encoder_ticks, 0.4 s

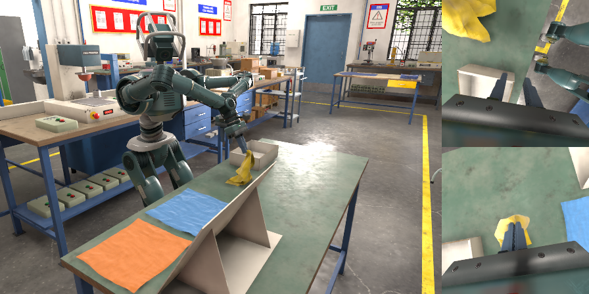R joints 113 19 -125 95 -99 54 -100, 564 -80 171, 47 0 -88, 0 -100 0, 2. L joints 98 25 -102 109 94 -80 -7, 393 52 148, -1 0 -100, -100 0 1, 34. Torso joints 402. Base. Camera 1121 -1183 621, -49 80 -33, 85 53 1
3333,2267,629,3126,920,2666,906,2,3159,2330,885,3283,3120,1143,1964,34,402,0,0,2048

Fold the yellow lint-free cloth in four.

3339,2273,633,3140,931,2673,905,3,3160,2335,885,3281,3120,1142,1956,34,402,0,0,2048
